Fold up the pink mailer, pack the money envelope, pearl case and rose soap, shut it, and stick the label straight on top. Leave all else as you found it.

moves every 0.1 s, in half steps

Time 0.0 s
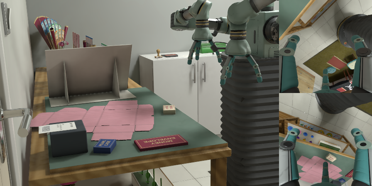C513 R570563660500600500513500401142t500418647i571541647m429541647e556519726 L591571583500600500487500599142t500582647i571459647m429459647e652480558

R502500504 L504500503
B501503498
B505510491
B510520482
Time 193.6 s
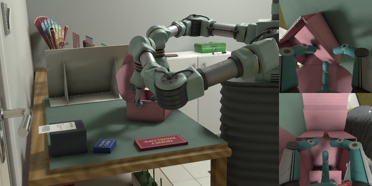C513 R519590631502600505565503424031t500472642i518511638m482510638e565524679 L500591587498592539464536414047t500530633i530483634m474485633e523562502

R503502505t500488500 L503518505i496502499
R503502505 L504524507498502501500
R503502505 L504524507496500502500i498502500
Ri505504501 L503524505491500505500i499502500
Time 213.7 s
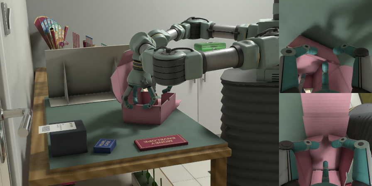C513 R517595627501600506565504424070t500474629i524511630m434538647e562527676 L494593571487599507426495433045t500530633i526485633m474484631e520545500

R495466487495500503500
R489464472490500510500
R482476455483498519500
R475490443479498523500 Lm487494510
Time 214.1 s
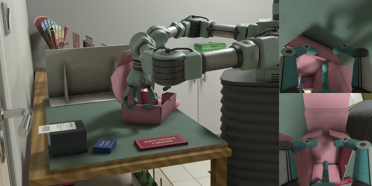C513 R515590624497600501565503424077t500469633i528516633m434538647e563526676 L494593571487599507426495433044t500530633i526485633m474484631e520545500

R474512441479498521500
R476530445485500515500
R479548450491500509500
R484558454
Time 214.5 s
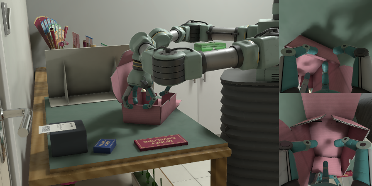C513 R511593614487599492565502424077t500469633i528516633m434538647e561532674 L494593571487599507426495433044t500530633i526485633m474485631e520545500

R483558452 Lm488494510
R483550448
R482536451
R487522459
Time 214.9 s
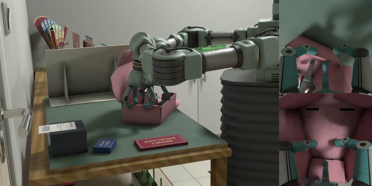C513 R508602606486599491565502424077t500469633i528516633m434538647e558538667 L494593571487599507426495433044t500530633i526485633m474485631e520545500

R490512469 Lm488495510
R492508477
R493508479
R494510481
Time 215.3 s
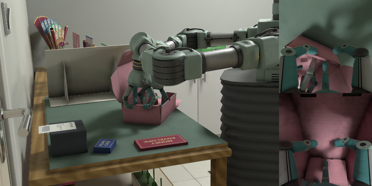C513 R507604602486599491565503424077t500469633i528516633m434538647e556540663 L494593571487599507426495433044t500530633i526485633m474485631e520545500

R493510479m499500500
R493510479m498500500
R493510479m498501500
R493512479m497501500
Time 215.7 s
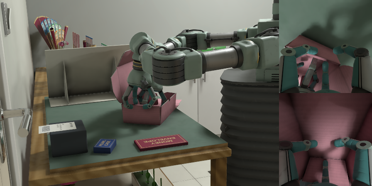C513 R505606598486599491565502424075t500469633i528516633m437536648e555541660 L494593571487599507426495433044t500530633i526485633m474485631e520545500

R494512481m493504498 Lm489495510
Rm487508495
Rm488508494 Lm505502497
Rm489507494 Lm509504493
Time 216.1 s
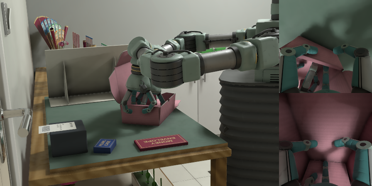C513 R504608596486599491565502424078t500469633i528516633m432539646e554542658 L493597570489599505426495433051t500530633i527486633m465481640e520546501

Lm509504493
Rm496503497
Rm500501499 Li498498500
Rm504498502
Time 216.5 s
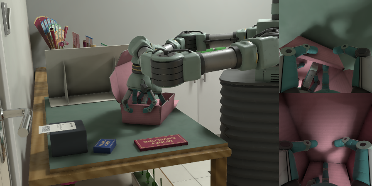C513 R504608596486599491565503424080t500469633i528516633m430541644e554542658 L494596570489599504426495433045t500530633i527486633m474485633e520546501

Rm507496504
Rm507496504
Rm507496504
Rm504497502
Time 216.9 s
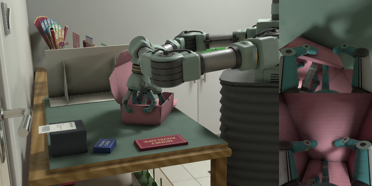C513 R504607596486599491565502424074t500469633i528516633m438536649e554542658 L494596570489599504426495433045t500530633i526485633m474485633e520546501

Rm499500500
Rm494503497
Rm491505496
Rm491505496
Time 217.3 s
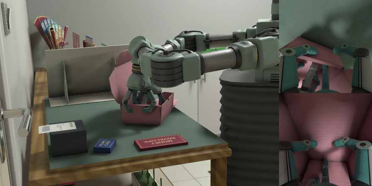C513 R504607596486599491565502424075t500469633i528516633m436537648e554542658 L494596570489599504426495433045t500530633i526485633m474485633e520546501

Rm491505495
Rm492505495
hold
Rm497502499
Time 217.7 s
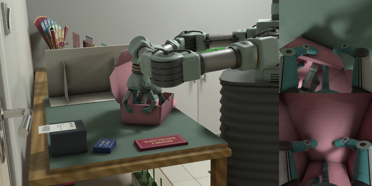C513 R504608596486599491565503424080t500469633i528516633m430540644e554542658 L494596570489599504426495433045t500530633i526485633m474485633e520546501

Rm501500502
R502498499m506498504
R496502497500496500500m506498504
R493508495500492500500m507496504 L503494501
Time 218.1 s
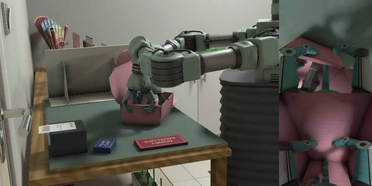C513 R504608596486599491565502424077t500469633i528516633m435538648e554542657 L494596570489599504426495433045t500530633i526485633m474485633e520546501

R493516495 L504482503
R495522496m500498500 L504466503
R499522498m495500497 L502454504
Rm493500496 L499452503500498500500
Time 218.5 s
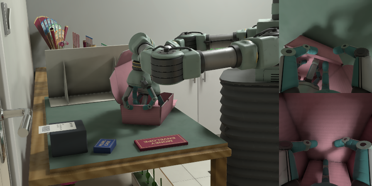C513 R503609595486598489568502427074t500469633i527516632m438536649e554543657 L494592570488599504426494433044t500530633i526485633m474485633e520543501

Rm493500496 L488460495500494500500i499499499
R500516500m491503495 L480472488500492500500
Rm488505496 L480484488500492500500i501501500
R500514500503500501500m491505497
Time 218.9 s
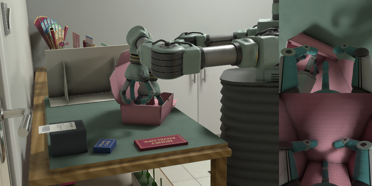C513 R503609595487599490568501427075t500469633i526516630m435537645e554544656 L492587569488599504429494430044t500530633i525484632m474485633e520540501

Rm496503500
Rm499501501
L500498500
Rm499501501
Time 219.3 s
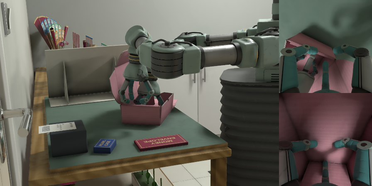C513 R503609595487599489568501427076t500469633i526517630m435537647e554544656 L491587569488599504429494430044t500530633i526485632m474485633e520540501

Rm500501501 L501502497
Rm500502501 L502510495500498500500
Rm498503501 L502518492
Rm497503500 L502522495
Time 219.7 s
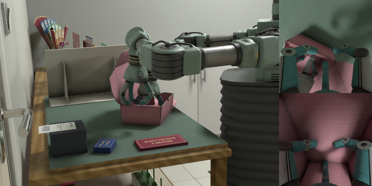C513 R503609595486598489568501427076t500469633i527517631m436538648e554544656 L491589568488599504430494429044t500530633i526485632m474485633e520541500

Rm495504498 L501524497
L500524500
R501512497 L500520500
R501504493
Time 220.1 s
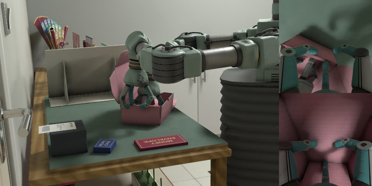C513 R503609595487599489568501427076t500469633i526517631m435538648e554544656 L491592568488599504430494429044t500530633i526485632m475486631e520543500

R498496488503498501500 L502512499
R498488485 L502518499m499498502
R498486485m497501498 L504522498m498498503
R499488487503498501500m492502496 L503528496m497498505
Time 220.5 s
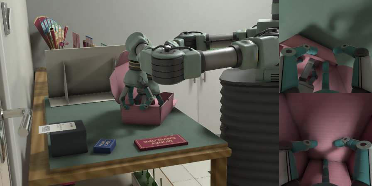C513 R502608594487599490568502427073t500469633i528517633m439536649e553543655 L491593569488599505430495429042t500530633i526485632m476487628e520544500

Rm489503495 L504532495m496497507
R500494496m486506495 L504536495m495496508
Rm485508495 L505538497m494494510
Rm486509495 Lm493493511
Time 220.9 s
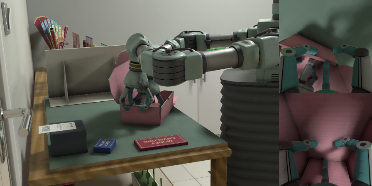C513 R503607593487599491569503427073t500469633i528517633m439534648e553542654 L491594569486599506430495429041t500530633i526485632m478489625e521545499

Rm486510494 Lm492491513
Rm487511494 Lm490490514
Rm487511494 Lm489489515
L507534492m488487516
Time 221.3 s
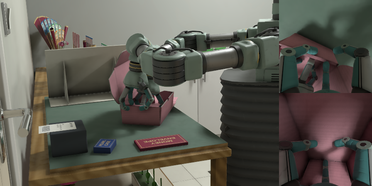C513 R502608594487599491569503427074t500469633i528517633m438536647e553542654 L491594569486599507430495429040t500530633i526485632m478489625e521545499

hold
Lm487487516
Lm487487515
Rm486509494 Lm487487515
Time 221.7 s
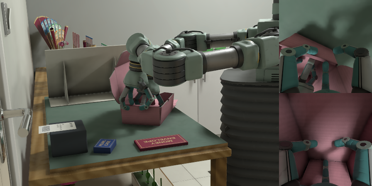C513 R502608594486599491568503427074t500469633i528517633m439536647e553542654 L491593569486599507430495429042t500530633i526485632m477487627e521545499

hold
L506538494
R500496491m486508494 L506544494
R499496487 L506546494
R498494485 L506548494
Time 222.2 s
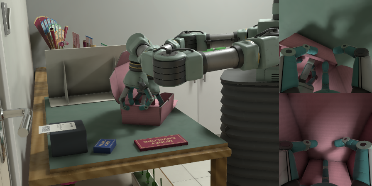C513 R502607594487599491569503427073t500469633i528517633m439535647e553542653 L491593569486599508430496429042t500530633i526485632m477487627e521545499

R498494485m486508495
hold
L508546493m486487515
Lm485486515
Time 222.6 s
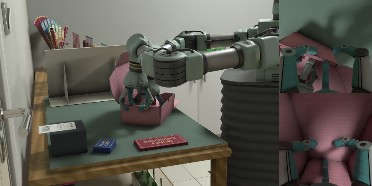C513 R502607593487599491569503427073t500469633i528517633m440534647e553542653 L490594569486599508430496429041t500530633i526485632m479488625e521546499

Rm486509494
R498496492m486510494 Lm484486516
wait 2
L508540493m484485516
R502498495498500501500 L508524493490502494500m483485516
R504500498498502501500m485509494 L507502492
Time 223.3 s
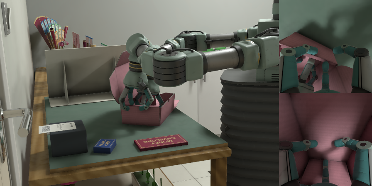C513 R502607593486599491568503427073t500469633i528517633m440535647e553542653 L491593569487599507430496429041t500530633i526485632m478487627e521545499

R507502501m485508494 L508484493m483485515
R508502502498504501500m486507495 L507472496494500497500e496482509
R508502502 L512474505499488494500m485487509e494490515
Rm488506496 L517478514505474493500m487489506e496506514
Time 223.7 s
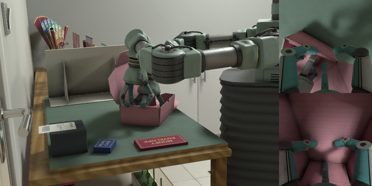C513 R503608593486599491567502426081t500469633i528517633m429541644e553542655 L491590568490599505432497427054t500530633i526485632m463474640e521542499

Rm497501500 L520486516509460491500m504505496
Rm504497504 L522490515510454490500m510510493
R503496501m507497504 L522498515510452490500m510510493
Rm507497503 L522504515512454489500m506506496
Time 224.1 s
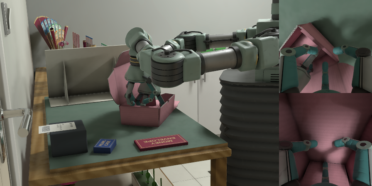C513 R503608593486599491567503426080t500469633i528517633m430540646e553542655 L494589570493599509449504414047t500530633i526485632m471482634e520545500

Rm504499501 L519514517516462491500
L517528518520472491500
L511542517521484493500
L509552516522494495500
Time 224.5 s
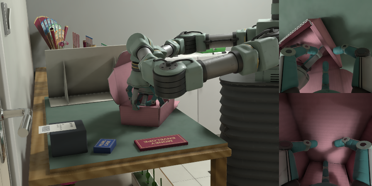C513 R503608593486599491567503426077t500469633i528517633m434538647e553542655 L497594574496598519467517407045t500530633i526485632m473485633e522553499

L505560513519498497500
L504560511512500498500t500500501
L504544507
Lt500499500
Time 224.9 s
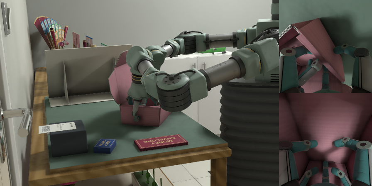C513 R503608593486599491567503426077t500469633i528517633m434538647e553542655 L497603575498597526468524408045t500531634i526485632m473485633e525562497

Lt500499499
hold
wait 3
R505496502
hold
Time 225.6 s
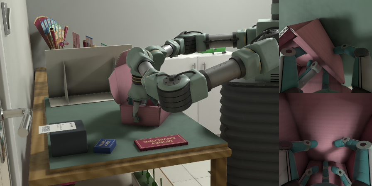C513 R503608593486599491567503426077t500469633i528517633m434538647e553542655 L497603575498597526467524408044t500530633i526485632m473485633e525562497

hold
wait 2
Lt500502500i496502500m505502500
Lt500502501
Li496502500m504502500
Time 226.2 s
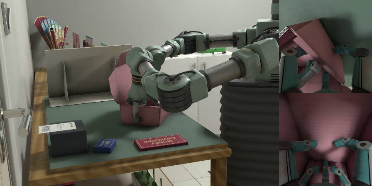C513 R503608593486599491567503426077t500469633i528517633m434538647e553542655 L497603575498597526467524408041t500532633i524486632m477486633e525562497

Li496502500m504503500
Li496502500m504503500
Li496502500m504503500
Li496502500m505502500
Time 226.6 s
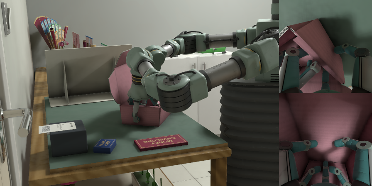C513 R503608593486599491567503426077t500469633i528517633m434538647e553542655 L497603575498597526467524408035t500532634i519489632m481489633e525562497

Li496502500m505502500
Li496503500m505502500
Li500501500m504503500
Li501500500m504503500
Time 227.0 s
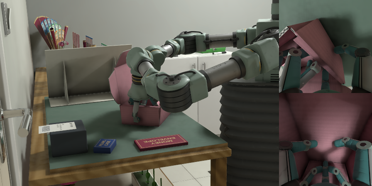C513 R503608593486599491567503426077t500469633i528517633m434538647e553542655 L497603575498597526467524408028t500532634i516491633m486492633e525562497

Lm505503500
Lt500498499i496502498m502501498
Lt500493497i490506494m507504493
Rm500499500 Lt500496499i500500499m501500499
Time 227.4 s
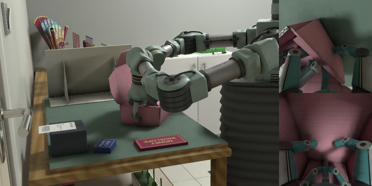C513 R503608593486599491567503426078t500469633i528517633m433539647e553542655 L497603575498597526467524408024t500530633i515492632m489494632e525562497

Lt500501501i499500500m502501500
Lt500497499i492504495m508504495
R504498503500500500500m500499500 Lt500490495i483509488m516509487
Lt500487493i482510485m517510484
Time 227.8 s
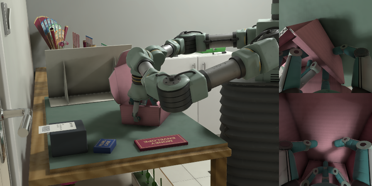C513 R503608593486599491567503426077t500469633i528517633m434539646e553542655 L497603575498597526467524408020t500528632i514493631m491495631e525563497

Rm501498500 Li484509487m516508486
R502498504m502498501 Lt500491496i484507489m515507488
Rm502498502 Lt500492496
Rm502498503
Rm503498503 Lm516506488
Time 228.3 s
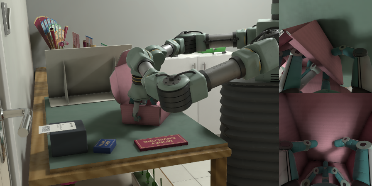C513 R503608593486599491567503426077t500469633i528517633m434538647e553542655 L497603575498597526467523408016t500525632i513494631m491497630e525563497

Rm503498503 L502496499502500499500
Li484507488
Rm502498501 Lm516507487
Rm502498500
Rm500499499 L500494500
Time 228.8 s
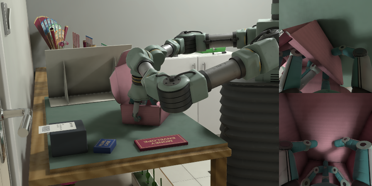C513 R503608593486599491567503426077t500469633i528517633m435538647e553542655 L497604576498596526467524409016t500525631i513494631m492496631e525563497

Rm499499498
Rm498499498 Lm516506487
Rm498500499 L502496499i483506488
Rm500500501
